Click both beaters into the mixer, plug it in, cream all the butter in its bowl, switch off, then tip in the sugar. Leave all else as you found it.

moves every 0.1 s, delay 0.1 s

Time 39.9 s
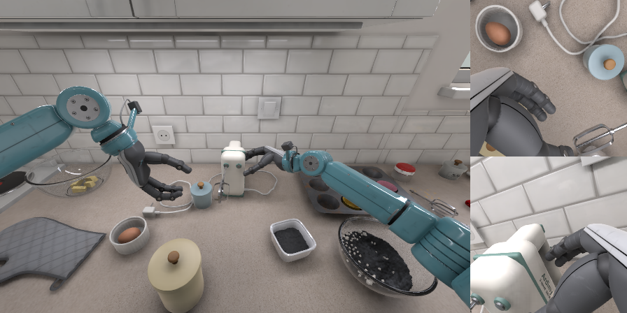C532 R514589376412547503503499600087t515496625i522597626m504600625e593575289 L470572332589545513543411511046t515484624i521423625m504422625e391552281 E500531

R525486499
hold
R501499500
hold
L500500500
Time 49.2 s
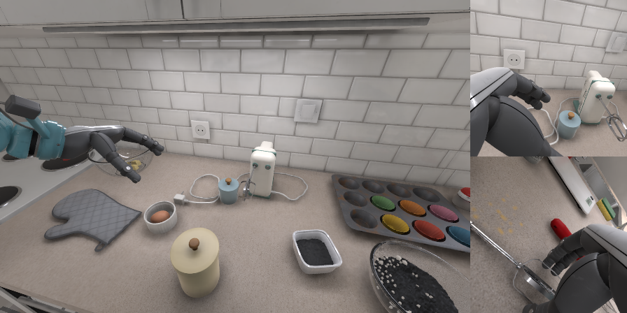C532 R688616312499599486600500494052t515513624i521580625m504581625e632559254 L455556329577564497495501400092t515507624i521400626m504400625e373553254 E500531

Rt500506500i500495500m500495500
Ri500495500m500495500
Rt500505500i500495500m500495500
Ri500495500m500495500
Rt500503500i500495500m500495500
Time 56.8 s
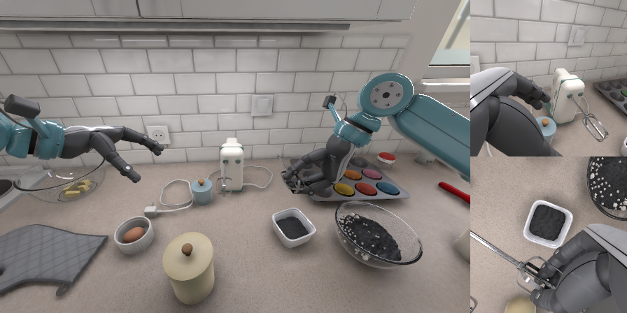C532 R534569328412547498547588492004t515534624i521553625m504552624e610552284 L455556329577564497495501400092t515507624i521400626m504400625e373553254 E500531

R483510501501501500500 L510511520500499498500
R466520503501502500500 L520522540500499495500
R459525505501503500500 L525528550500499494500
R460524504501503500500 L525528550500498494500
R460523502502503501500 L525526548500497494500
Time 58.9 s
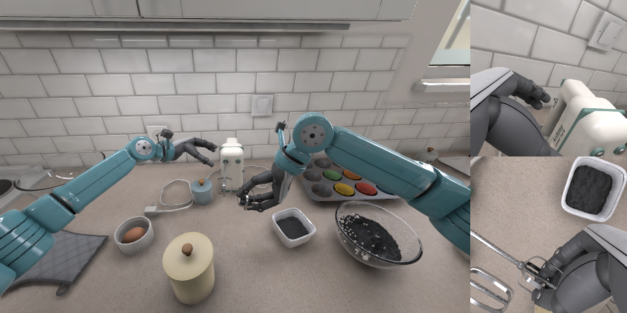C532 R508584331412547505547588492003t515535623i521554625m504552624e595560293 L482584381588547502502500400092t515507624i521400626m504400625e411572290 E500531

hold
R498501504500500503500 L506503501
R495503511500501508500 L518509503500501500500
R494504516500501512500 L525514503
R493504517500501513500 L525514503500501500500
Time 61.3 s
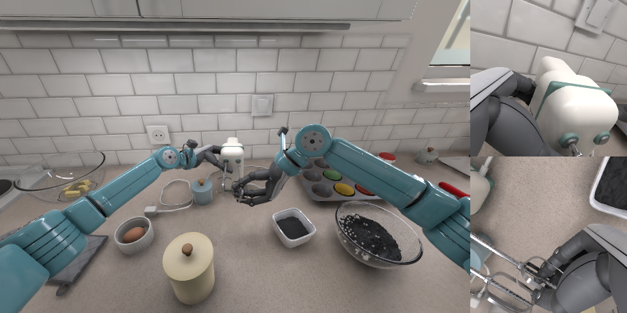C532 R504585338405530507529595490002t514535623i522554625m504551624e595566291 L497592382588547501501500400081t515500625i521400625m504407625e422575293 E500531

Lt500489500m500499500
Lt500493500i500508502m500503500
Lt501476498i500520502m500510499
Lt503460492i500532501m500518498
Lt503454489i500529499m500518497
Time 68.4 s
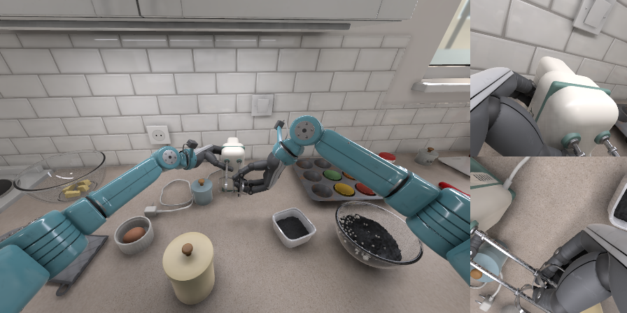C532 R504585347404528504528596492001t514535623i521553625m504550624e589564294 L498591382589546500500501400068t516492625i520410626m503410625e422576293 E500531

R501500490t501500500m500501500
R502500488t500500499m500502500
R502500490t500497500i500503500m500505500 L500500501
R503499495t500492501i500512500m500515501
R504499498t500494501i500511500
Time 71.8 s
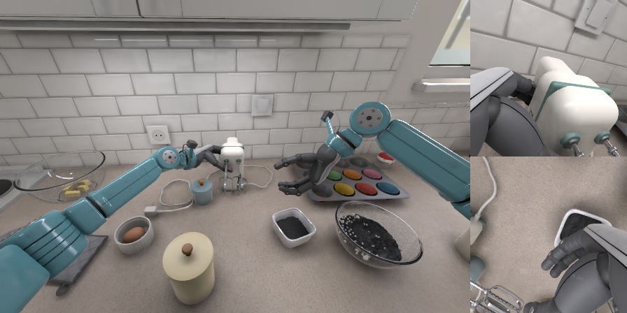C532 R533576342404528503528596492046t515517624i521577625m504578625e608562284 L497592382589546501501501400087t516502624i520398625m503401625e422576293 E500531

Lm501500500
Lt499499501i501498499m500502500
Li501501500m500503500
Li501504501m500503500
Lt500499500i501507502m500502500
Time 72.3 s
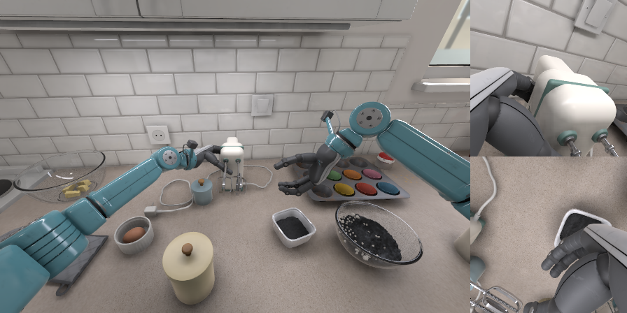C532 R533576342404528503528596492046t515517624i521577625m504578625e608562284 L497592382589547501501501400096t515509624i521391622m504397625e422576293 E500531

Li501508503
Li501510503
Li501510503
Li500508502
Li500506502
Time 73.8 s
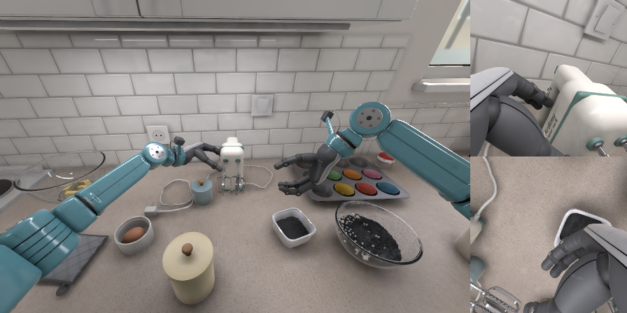C532 R533576342404528503528596492046t515517624i521577625m504578625e608562284 L487589384588547500499501400086t516505625i521408628m504400625e419575292 E500531

L472484500
L482489500m500499500
hold
hold
hold
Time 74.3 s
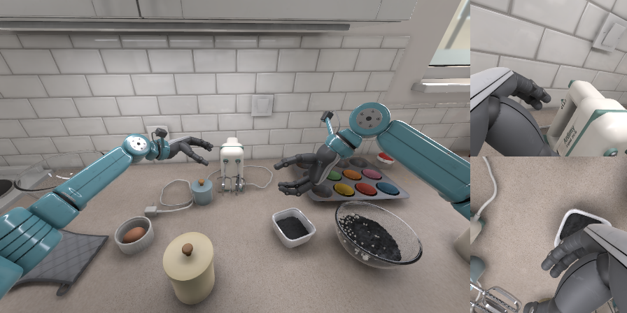C532 R533577342404528503528596492046t515517624i521577625m504578625e608562284 L478584384588547499499501400091t516506624i521401626m504400625e413572291 E500531

R497500497507490500500t500499500i500501500 L499490487509505505500t500497500i500502500m500503500
R493499495514481500500m500501500 L498479474518511511500t500493501m500502500
R492499494517477499500e497499503 L497474468522514513500t500478502i499512502m500507500
R492498495517476499500t500499500i500501500e495499504 L498474467522515513500t499495500i500503500m500504500
R492498495517476500500e495499504 L499475467522514513500t499498499i500502499m500505500
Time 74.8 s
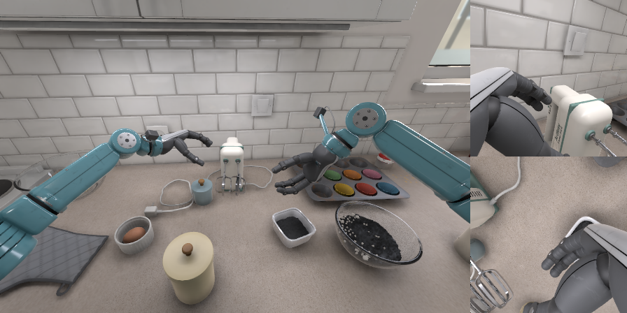C532 R530576339406530483527594519047t515516624i521578625m504578625e607562285 L477576373580560500482524405073t516494626i521407627m504404625e406571287 E500531

R491498495517477500500t500499500i500501500m500501500 L498474467522514513500t500503499i500500499m500505500
R491498494517477500500t500499500 L498475467522515513500t500499499i500501499m500505500
R491498494517477500500t500498500i500501500m500501500 L498475468522515513500t500496500i500504500m500505500
R491498494517477500500t500499500 L498476467522514513500t500496500i500504500m500505500
R490498493517477499500t500499500i500501500m500501500 L498475467522514512500t500495500i500505500m500505500
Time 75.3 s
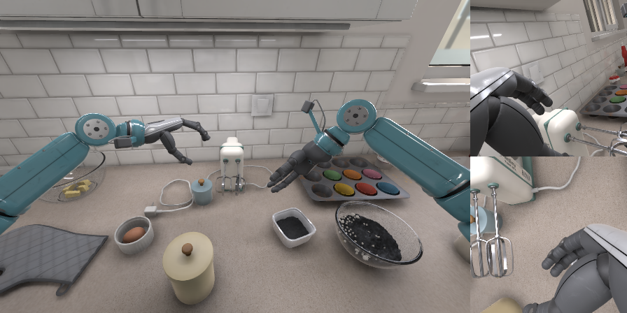C532 R526576335420540456510583555050t515514624i521579625m504579625e604562287 L475563356564576510450551430068t515493624i521410625m504411625e395568281 E500531

R490497493517477499500 L499475466522514512500t500496500i500504500m500505500
R490498493516476499500t500499500i500501500m500501500 L499475466521514513500t500496500i500504500m500505500e489487493
R491498493516476499500 L498475467521514513500i500504500e489485493
R491498493516476499500t500498500i500502500m500501500 L498476467522515513500t500497500i500504500m500503500
R490497492516476500500i500501500 L498477467522514513500t500499500i500501500m500501500
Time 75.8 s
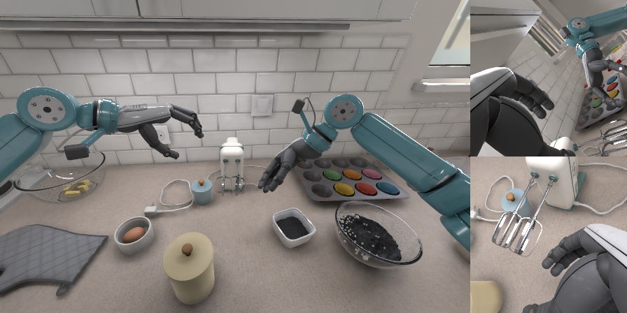C532 R522575331444557440482562576051t515514624i521580625m504580625e599561290 L474550339549582529424557469056t515488624i521416626m504418625e389562277 E500531

R490497492516476500500i500501500m500501500 L498478469520513512500t500490499i500506499m500504499
R490497492516476499500 L499486480512508508500t500499500i500502500m500501500
R490497492516476499500i500501500m500501500 L500496493504503503500t500494500i500505500m500502500
R490498491516477499500 L500500500t500504500i500499500m500499500
R490498491516477499500 Lm500499500
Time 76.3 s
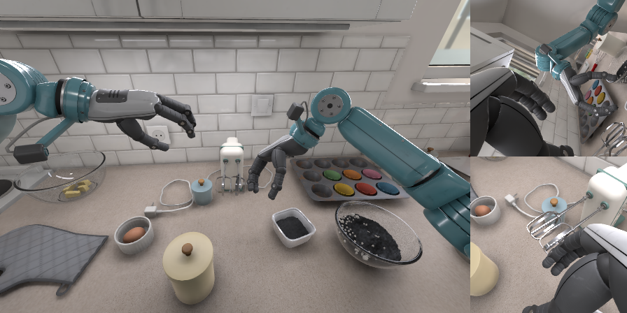C532 R518574327472576441448539576054t515512624i521581625m504582625e594560293 L473543329543580542413549494047t515483624i521421625m504421625e386558275 E500531

R490498490515476499500 Lt500504500
R490498490515475499500t500499500i500501500m500501500
R490498490515475499500
R492498491514477499500
R495499494508486499500
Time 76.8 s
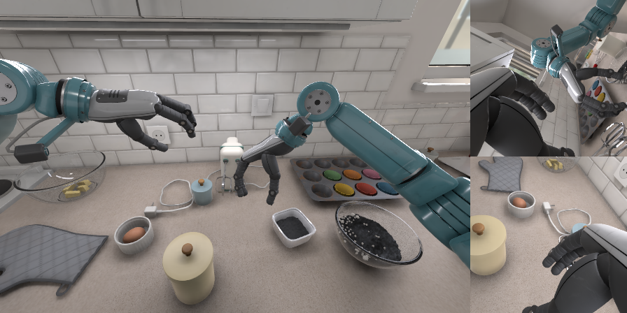C532 R513574322496591458418521554056t515512624i521582625m504582625e589559295 L473543329543580541413549494052t515486624i521420625m504420625e386558275 E500531

Re500495501
hold
hold
R496499496506490499500
R492498491513480499500
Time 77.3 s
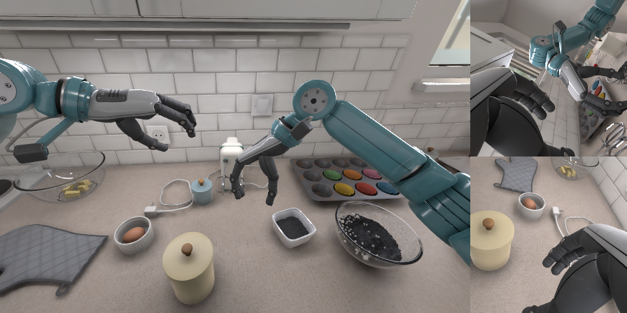C532 R513574321501593463414519547056t515511624i521582625m504583625e588557296 L473543329543580541413549494052t515486624i521420625m504420625e386558275 E500531

R490498489515476499500
R491498489515475499500
R492499489515475498500
R493499489514477498500
R495499493509486499500
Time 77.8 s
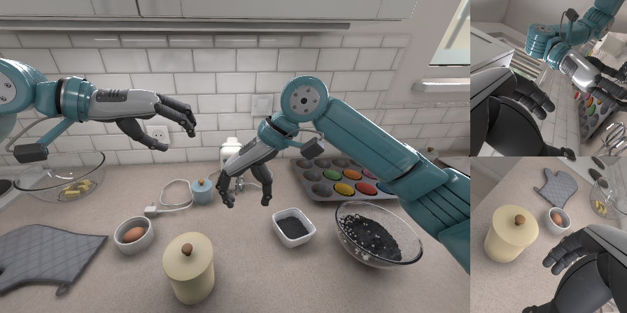C532 R508573316513599494401514509056t515511624i521582625m504583625e584556297 L473543329543580541413549494052t515486624i521420625m504420625e386558275 E500531

R498500498503495500500
hold
hold
hold
B500507502
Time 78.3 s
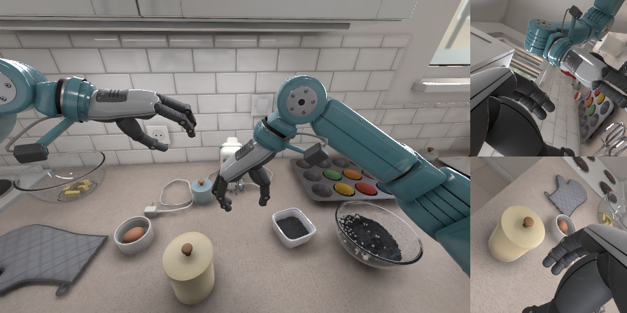C532 R507573316514599500401514501056t515511624i521582625m504583625e583556298 L473543329543580541413549494052t515486624i521420625m504420625e386558275 E500531

B501519504
B501532506
B501543508
B502552509
B502558510
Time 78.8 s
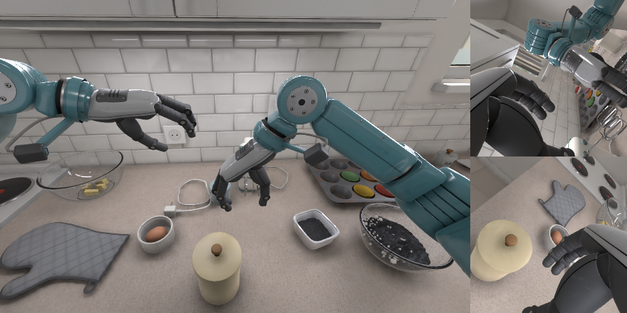C532 R507573316514599500401514501056t515511624i521582625m504583625e586556297 L473543329543580541413549494052t515486624i521419625m504420625e389558275 E500531

B501560511
B501560511
B502557510
B502551509
B501542508
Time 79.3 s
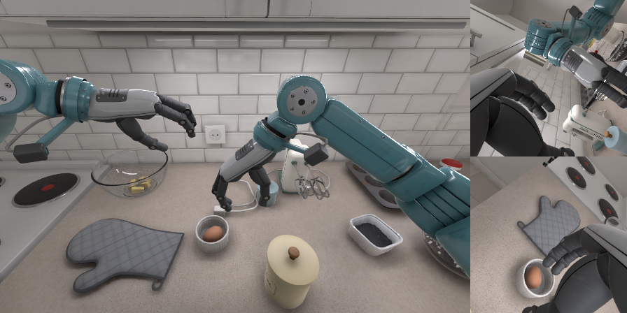C532 R508573316514599500401514501056t515511624i521582625m504583625e587556297 L473543329543580541413549494052t515486624i521419625m504420625e390558275 E500531

B501531506
B501519504
hold
hold
hold
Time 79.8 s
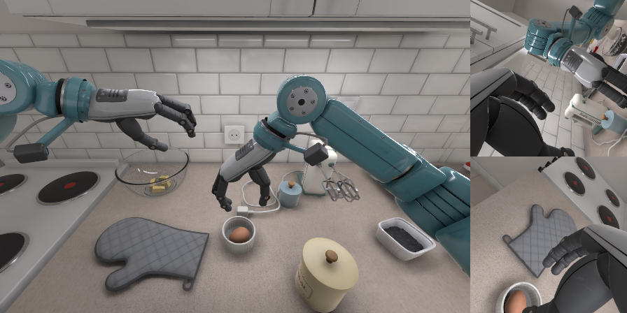C532 R508573316514599500401514501056t515511624i521582625m504583625e584556297 L473543329543580541413550494052t515486624i521419625m504420625e387558275 E500531

hold
hold
hold
hold
R500513515
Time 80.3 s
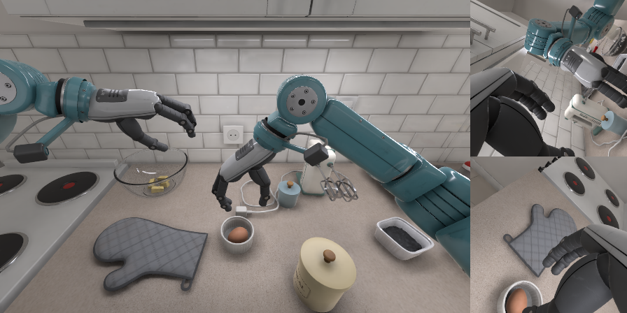C532 R507573316514599500401514501056t515511624i521582625m504583625e583556298 L473543329543580541413549494052t515486624i521419625m504420625e386558275 E500531

R500526531
R500533538
R500532538i500499500m500499500
R500532537
R500532537t500501500m500500501
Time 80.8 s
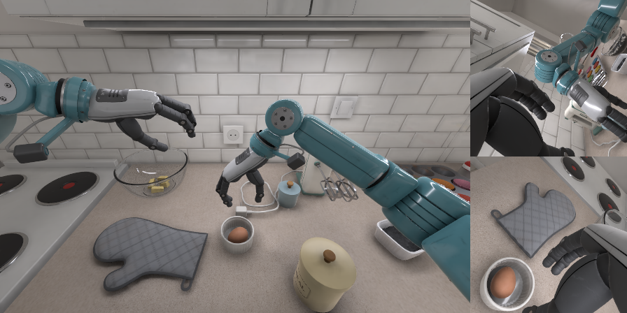C532 R507587332514599499401514501056t515511624i521582625m504582625e580561298 L473543329543580541413549494052t515486624i521419625m504420625e386558275 E500531

R500532537m500499500
R500529535
R500518522
R500506508501501500500
hold
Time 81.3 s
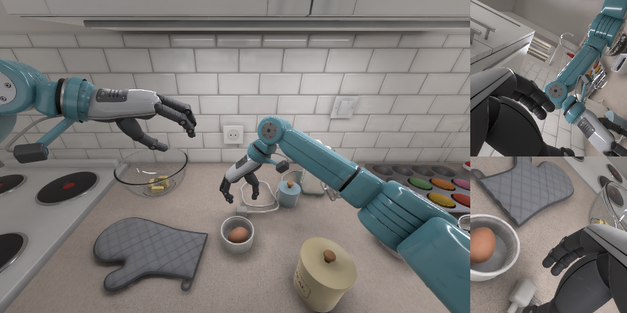C532 R508600348514599499401514501054t515512624i521582625m504581625e571564299 L473543329543580541413549494052t515486624i521419625m504420625e386558275 E500531

hold
R500512499500499500500
R500523499
R500525500
R500520501
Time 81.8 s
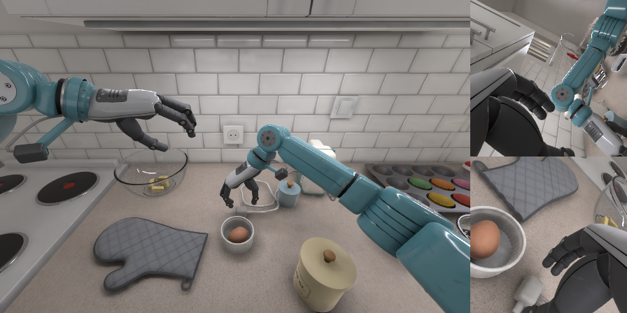C532 R508606347514599500401514501054t515512624i521582625m504581625e571567298 L473543329543580541413549494052t515486624i521419625m504420625e386558275 E500531

R499518500
R499516500
R500510499
hold
hold
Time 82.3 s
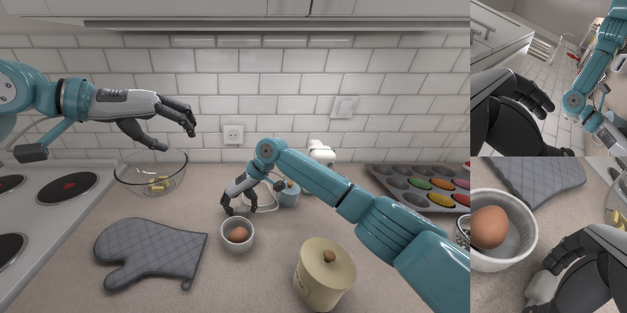C532 R507614347514599500401514501054t515512624i521582625m504581625e570571297 L473543329543580541413549494052t515486624i521419625m504420625e386558275 E500531

Rt500503500i500497500m500497500
Rt500508500i500492500m500492500
Rt500512500i500488500m500488500
Rt500511500i500488500m500488500
Rt500499500i500495500m500500499
Rt501509498m500499499
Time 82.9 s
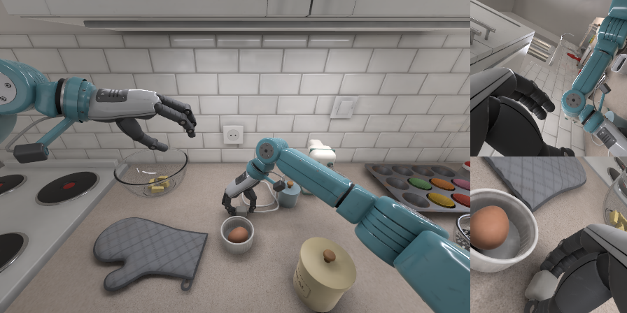C532 R507614347514599500401514501039t515518625i521572625m504573626e571571297 L473543329543580541413549494052t515486624i521419625m504420625e386558275 E500531

Rt502521495i499493498m500497498
Rt502528493i499488496m500493498
Rt502525493i499486496
Rt503527493i500483496m500489498
hold
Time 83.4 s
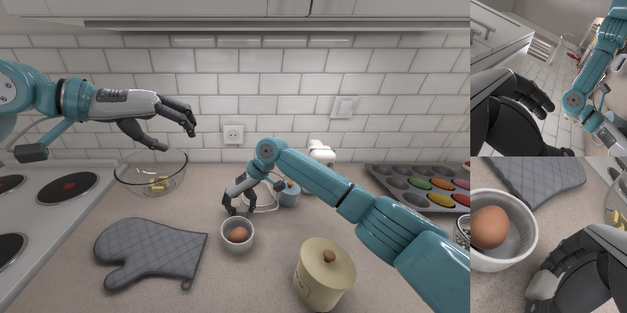C532 R508614347514599500401514501039t514519624i521572625m504574625e570571297 L473543329543580541413549494052t515486624i521419625m504420625e386558275 E500531

hold
Rt503529492i499485496m500490497
R500498501
R500486501
R500472500e502484504
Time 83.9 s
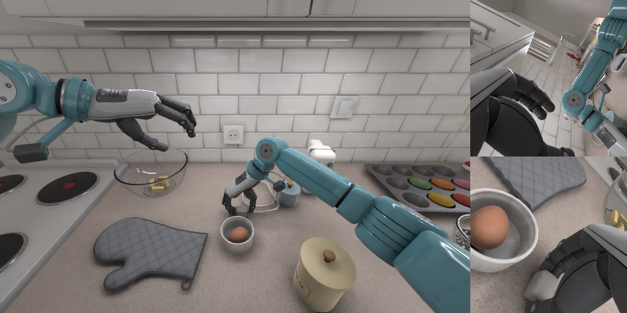C532 R508614347514599500401514501038t514518625i521571625m504572625e570571297 L473543329543580541413549494052t515486624i521419625m504420625e386558275 E500531

R500461499e502478505
R500454500e500475505
R501449500
R502448500
R505454499498503504500
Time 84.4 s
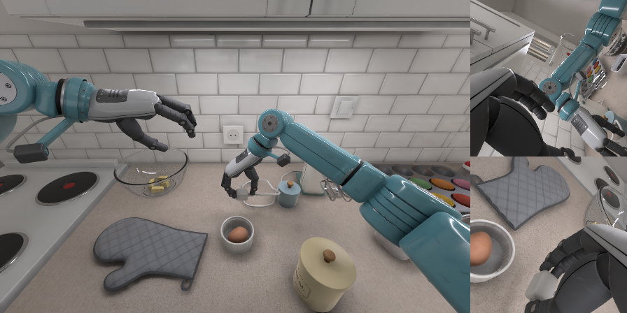C532 R508593348514599500401514501038t514518625i521571625m504572625e571560300 L473543329543580541413549494052t515486624i521419625m504420625e386558275 E500531

R508463499495507509500
R511474500493510515500t505529492
R511482501491512518500 L503501501
R510486500490514520500 L515502504
R510486500491514520500 L528504507
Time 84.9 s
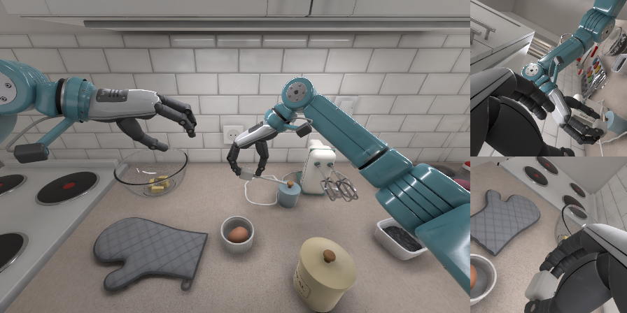C532 R511575347494599490401495514038t515518625i521571625m504572625e577556299 L473543329543580541413549494052t515486624i521419625m504420625e386558275 E500531

R512486500491514520500 L536506509
R513487500490514520500e526520487 L537505510
R512487499490514520500e526521485 L536505509
R512487498490514520500 L536505509
R512488498491514520500 L536506509
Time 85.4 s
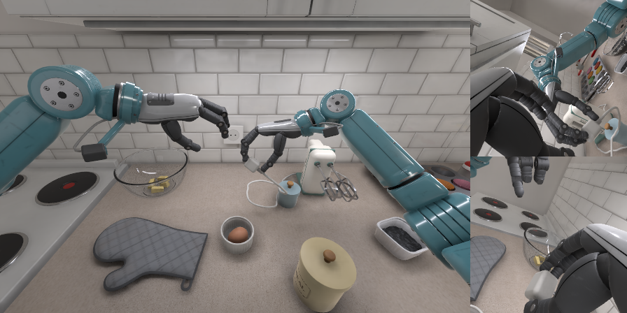C532 R515567346454587480416465542038t515518625i521571625m504572625e590567293 L491546333543581541413549494052t515486624i521419625m504420625e398558285 E500531

R512488498491514520500 L535506509
R512488498490514520500 L535505509
R511490498491513519500 L533504509
R507494498495508512500 L521503505
hold
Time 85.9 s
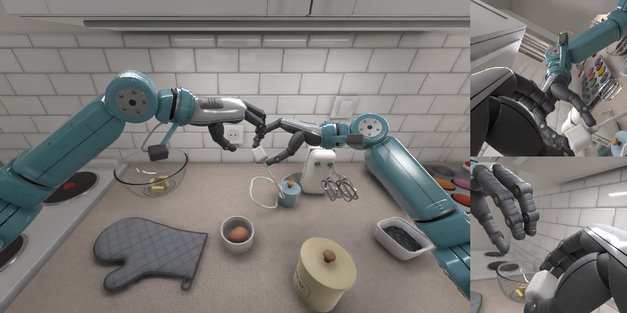C532 R521559346422560484447450568038t515518625i521571625m504572625e600580283 L510548338543581541413549494052t515486624i521419625m504420625e412558294 E500531

R499499500499500501500 L499500500
hold
hold
L501502501t500499500i500501500
L506509504501501501500t500497500i500502500m500501500
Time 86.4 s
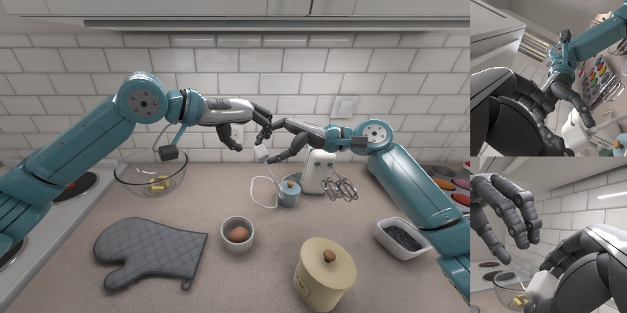C532 R521559345419556484451449570038t515518625i521571625m504572625e601581282 L511549339543580541413549494052t515486624i521419625m504420625e413558294 E500531

L511516508501501502500t500492500i500505500m500502500
L512517510501501502500t500497500i500501500m500501500
L510516509t500501500m500501500e507503502
L508515508i500499500
L506512506
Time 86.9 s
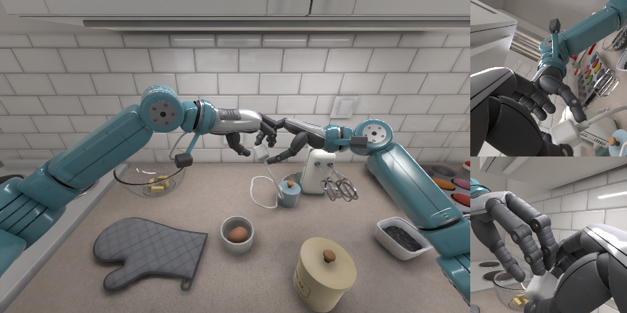C532 R521559345419557484450449570038t515518625i521571625m504572625e601581282 L516556343542581541412547496046t515482624i521422625m504421625e417560295 E500531

L504508504
hold
hold
Lt500497500i500502500m500502500
Lt500492500i500508500m500508500
L500500500t500488500i500512500m500512500
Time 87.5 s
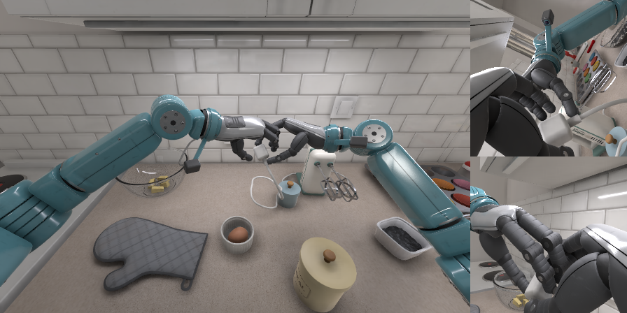C532 R521559345419557484450449570038t515518625i521571625m504572625e601581282 L518559345542581542412547496047t515484624i521422625m504422625e419561296 E500531

Lt500489500i500511500m500512500
Lt500490500i500511500m500512500
Lt500499500i500501500m500501500
Lt502482494i499511496m500504497
Lt504466486i499520492m500509495
Lt505459480i499526489m500514494
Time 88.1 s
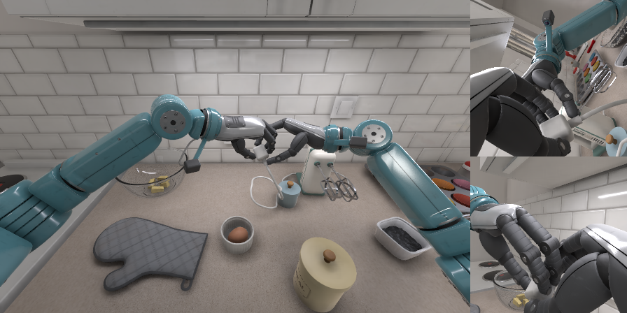C532 R521559345419557484450449570038t515518625i521571625m504572625e601581282 L518559345542581542412547496026t515474625i521433625m504433626e419561296 E500531

R500500500 Lt505462481
Lt505460481i499529488m501517494
hold
hold
Rt503525493i499488497m500493498
